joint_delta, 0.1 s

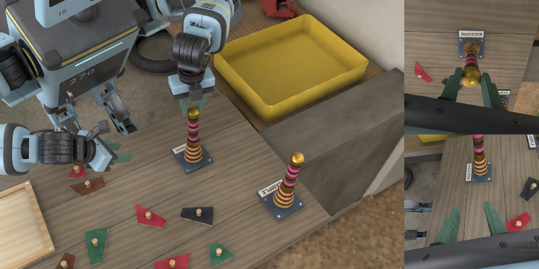R joints 143 56 -105 108 -45 57 -50, 486 -148 187, 0 70 -71, 100 0 0, 41. L joints 147 17 -96 81 114 -96 39, 530 67 237, 1 1 -100, 41 91 1, 33. Torso joints 356. Base. Camera 1081 -413 1033, -46 43 -78, 67 74 1

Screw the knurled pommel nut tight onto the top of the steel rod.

R501500501499501501500500 L476499529494477476229490 B500500500
